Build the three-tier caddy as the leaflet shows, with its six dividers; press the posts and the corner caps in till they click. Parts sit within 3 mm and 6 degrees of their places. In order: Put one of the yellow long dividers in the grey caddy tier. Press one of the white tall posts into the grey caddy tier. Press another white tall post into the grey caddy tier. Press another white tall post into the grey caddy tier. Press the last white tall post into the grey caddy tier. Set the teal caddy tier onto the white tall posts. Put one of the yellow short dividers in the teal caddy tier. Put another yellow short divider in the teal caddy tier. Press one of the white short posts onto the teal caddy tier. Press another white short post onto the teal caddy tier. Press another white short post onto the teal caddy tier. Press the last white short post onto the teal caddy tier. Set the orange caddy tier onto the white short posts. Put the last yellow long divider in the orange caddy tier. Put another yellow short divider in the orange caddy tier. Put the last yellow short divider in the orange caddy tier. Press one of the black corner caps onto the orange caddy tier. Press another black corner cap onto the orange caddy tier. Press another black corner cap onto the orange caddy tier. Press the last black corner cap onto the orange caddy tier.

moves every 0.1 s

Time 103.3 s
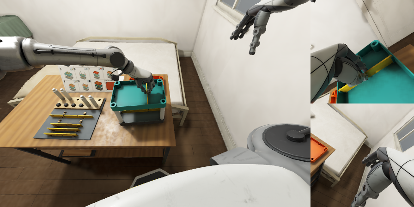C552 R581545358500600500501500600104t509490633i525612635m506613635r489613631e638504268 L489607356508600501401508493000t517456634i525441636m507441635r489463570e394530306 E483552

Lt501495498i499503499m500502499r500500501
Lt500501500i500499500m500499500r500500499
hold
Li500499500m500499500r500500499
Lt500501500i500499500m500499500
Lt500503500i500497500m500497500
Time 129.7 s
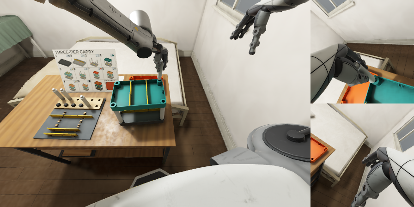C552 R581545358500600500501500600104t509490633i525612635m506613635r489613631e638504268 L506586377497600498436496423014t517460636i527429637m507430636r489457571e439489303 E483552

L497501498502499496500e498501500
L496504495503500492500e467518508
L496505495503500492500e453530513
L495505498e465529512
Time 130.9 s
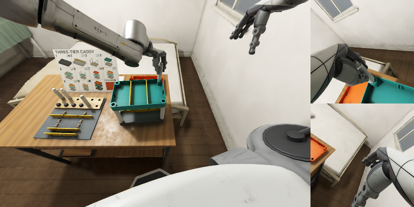C552 R581545358500600500501500600104t509490633i525612635m506613635r489613631e638504269 L506589377506600502437505423014t517459635i528428637m507429636r489457571e425499307 E483552

L499501499
L498497499
L498493498e505492497
L499492498e506492497
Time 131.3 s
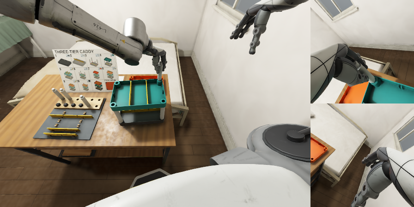C552 R581545358500600500501500600104t509490633i525612635m506613635r489613631e638504268 L505587376506600501437504423014t517459635i528429637m507429636r489457571e425497306 E483552

Le505496499
hold
hold
hold
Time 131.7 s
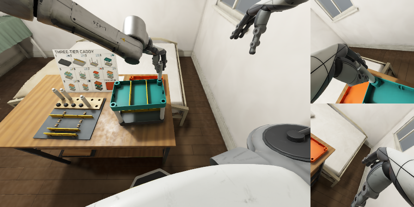C552 R581545358500600500501500600104t509490633i525612635m506613635r489613631e638504268 L505586377506600501437504423014t517459635i528429637m507429636r489457571e426496305 E483552

hold
L499500498500500498500
L498501498501500496500
L498503498
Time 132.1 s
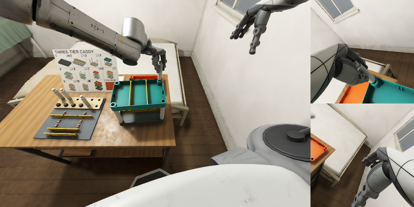C552 R581545358500600500501500600104t509490633i525612635m506613635r489613631e638504268 L505587377509600502437507423014t517459635i528429637m507429636r489457571e423498306 E483552

L498505499
L500508499
L500510498
L500507498
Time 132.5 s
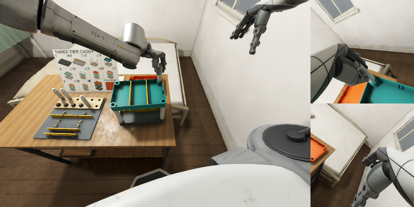C552 R581545358500600500501500600104t509490633i525612635m506613635r489613631e638504268 L505591377509600502437507423014t517459635i528429637m507429636r489457571e421502307 E483552

L499502498500500499500
hold
hold
L500504498
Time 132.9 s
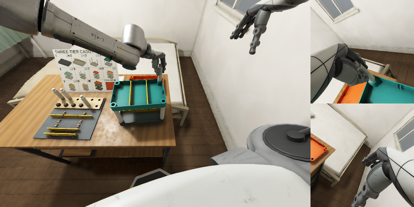C552 R581545358500600500501500600104t509490633i525612635m506613635r489613631e638504268 L505591377510600502437507423014t517459635i528429637m507429636r489457571e421503308 E483552

L499509499
L499511499
L499514499
hold
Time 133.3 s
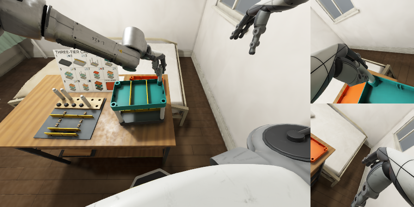C552 R581545358500600500501500600104t509490633i525612635m506613635r489613631e639504269 L506592378510599503437509423014t517459635i528429637m507429636r489457571e420506310 E483552

L499512499
L499506499
L499501499
L499500499e508493499
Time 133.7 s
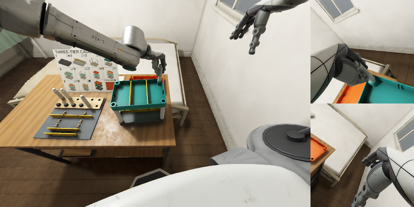C552 R581545359500600500501500600104t509490633i525612635m506613635r489613631e638504268 L506592377510599502437508423014t517459635i528429637m507429636r489457571e420505309 E483552

Le507495500
hold
hold
Lt501494497i498511497m500512495
Lt500498499i499504499m500504499
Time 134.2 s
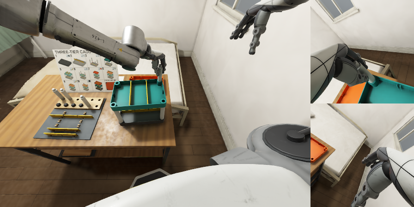C552 R581545358500600500501500600104t509490633i525612635m506613635r489613631e638504268 L505592377510599502437507423015t517460635i528429637m507429636r489457571e421504308 E483552

Lt500499500i500499500m500499500
L499498498t500498500
L499487498t500499500i500498500m500498500
L499472498i500499500m500499500
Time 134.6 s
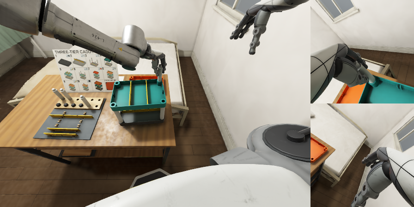C552 R581545358500600500501500600104t509490633i525612635m506613635r489613631e638504268 L506590377510599501437507423019t516462636i528427637m507427636r489457571e422502307 E483552

L499458498t500502500i500497500m500497500
L498453497t499507499i499495499m500494500e516462480
L487458496500500501500t498512498i498495498m500492499e498475483
L473472494i498497499m500493500e479489487
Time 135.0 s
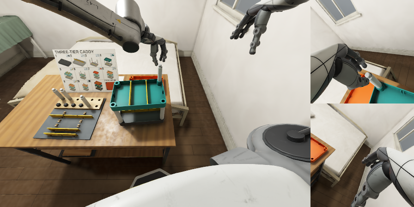C552 R581545358500600500501500600104t509490633i525612635m506613635r489613631e638504268 L503573377510599502437508423030t515468635i527422636m507421636r489457571e424487300 E483552

L458493494i499500500m500497500e469498490
L450510494499499502500i499503500m499500500
L448519493m499502500
L450521492m500503500
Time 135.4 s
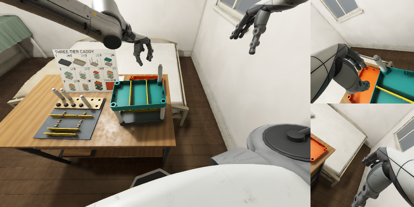C552 R581545358500600500501500600104t509490633i525612635m506613635r489613631e639504268 L485574375508600501438506422037t514474634i526423636m507419636r489457571e412487295 E483552

L450522492500500501500m500503500e469510492
L449522492500500502500m500503500e470511492
L449522492500499502500m500503500e461521492
L448522493e460524491
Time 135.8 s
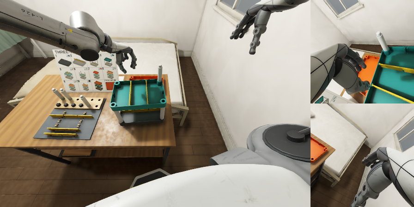C552 R581545358500600500501500600104t509490633i525612635m506613635r489613631e638504268 L464583372506600501438505422035t514475634i525424636m507423636r489457571e397492291 E483552

L448523493499499501500
L449522493m500501500
L450521492
L450521492500499502500e474517487
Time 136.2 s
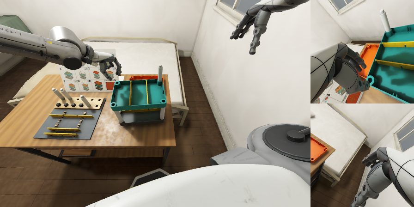C552 R581545358500600500501500600104t509490633i525612635m506613635r489613631e639504267 L443593370506600501438504421034t514475634i525424636m507424636r489457571e383500285 E483552

L449521493e476518487
L449521493e475522487
L449522493500500501500
L449522493500499502500
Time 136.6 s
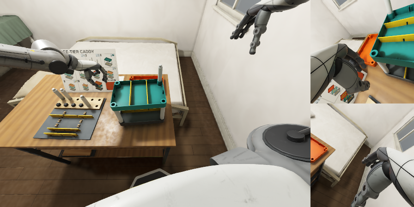C552 R581545358500600500501500600104t509490633i525612635m506613635r489613631e639504267 L422602368504600501439503421034t514475634i525424636m507424636r489457571e372508279 E483552

L449521493499499502500
L449521493
L449521493500500501500e481528486
L451522493500499502500
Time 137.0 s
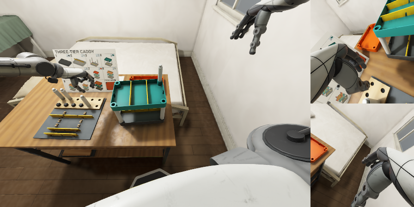C552 R581545358500600500501500600104t509490633i525612635m506613635r489613631e639504267 L401611365502600500440501420034t514475634i525424636m507424636r489457571e362520271 E483552

L459519495
L468517495
L483509497
L494503498
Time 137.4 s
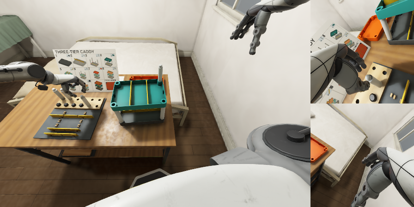C552 R581545358500600500501500600104t509490633i525612635m506613635r489613631e639504267 L388618364501600500440500420034t514475634i525424636m507424636r489457571e359528268 E483552

hold
hold
hold
hold
L500499500
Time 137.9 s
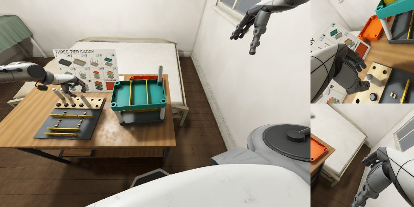C552 R581545358500600500501500600104t509490633i525612635m506613635r489613631e639504268 L388618364500600500440500420034t514475634i525424636m507424636r489457571e358528268 E483552

L501499500
hold
hold
hold
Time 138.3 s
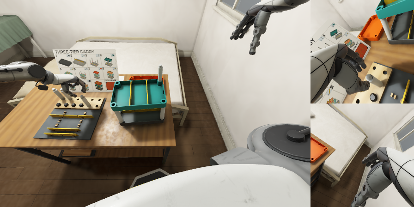C552 R581545358500600500501500600104t509490633i525612635m506613635r489613631e639504268 L388618364500600500440500420034t514475634i525424636m507424636r489457571e359528268 E483552

L500510499
L500521499e503511509
L500531499
L500533499
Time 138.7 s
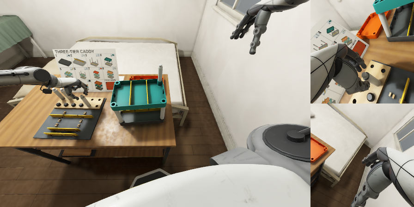C552 R581545358500600500501500600104t509490633i525612635m506613635r489613631e639504268 L388625364500600500440500420034t514475634i525424636m507424636r489457571e359531271 E483552

L500530499
L500523498
L500512498
hold
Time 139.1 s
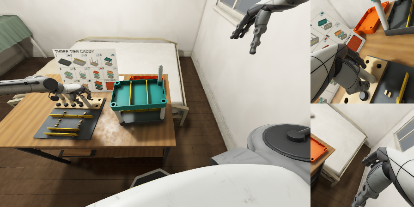C552 R581545358500600500501500600104t509490633i525612635m506613635r489613631e639504267 L388636364501600500440500420034t514475634i525424636m507424636r489457571e360537273 E483552

hold
L500499499
Lt501494501i499507500m500507500
Lt503481500i501510500m500512498
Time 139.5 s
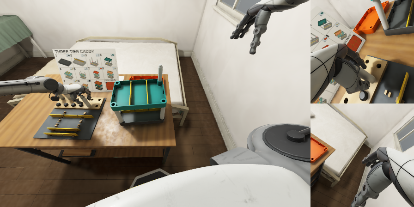C552 R581545358500600500501500600104t509490633i525612635m506613635r489613631e639504268 L388636364500600500440500420027t515471634i525428636m507428636r489457571e360537273 E483552

Lt503480499i500511499m500512497
Lt503483497i499512497m499513496
Lt505474493i498514496m499513495
Lt506468489i498515495
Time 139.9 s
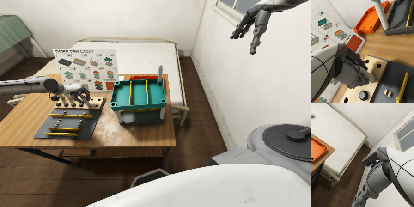C552 R581545358500600500501500600104t509490633i525612635m506613635r489613631e639504268 L388636364500600500440500420015t516465636i526433636m506434635r489457571e360537273 E483552

hold
Lt507467488
L500500499500501500500t507466487i497513495
hold
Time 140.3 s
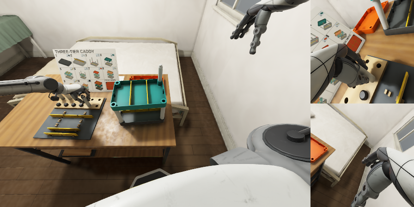C552 R581545358500600500501500600104t509490633i525612635m506613635r489613631e639504268 L388635364500600500440500420014t516463636i527432636m506433635r489457571e360537273 E483552

L501500499500500500500
hold
hold
L500488499e501492500
